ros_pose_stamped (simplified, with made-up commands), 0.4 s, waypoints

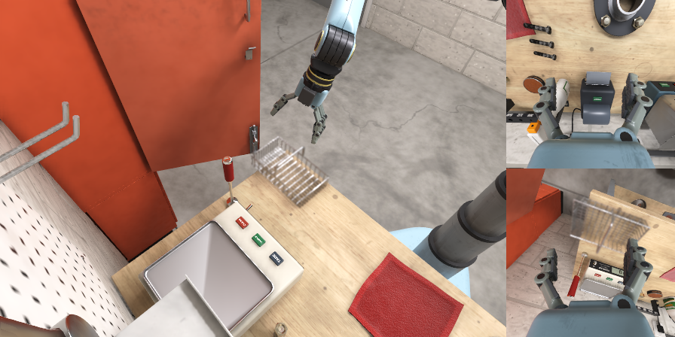R 388 -492 1065, 26 -13 -96, -29 93 -21, 104. L 615 241 1083, 0 0 -100, 0 100 0, 104. Camera 850 -119 1675, -39 -45 -80, -75 66 -1
right_pose: {position: {x: 0.3878, y: -0.4922, z: 1.0649}, orientation: {x: -0.159, y: 0.976, z: -0.089, w: 0.120}}
right_gripper: {position: 0.1040}
left_pose: {position: {x: 0.6145, y: 0.2415, z: 1.0827}, orientation: {x: 0.000, y: -1.000, z: 0.000, w: 0.000}}
left_gripper: {position: 0.1040}

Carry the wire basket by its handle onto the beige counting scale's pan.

right_pose: {position: {x: 0.4046, y: -0.4652, z: 1.0203}, orientation: {x: -0.188, y: 0.934, z: -0.164, w: 0.254}}
left_pose: {position: {x: 0.6143, y: 0.2412, z: 1.0829}, orientation: {x: 0.000, y: -1.000, z: 0.000, w: 0.000}}
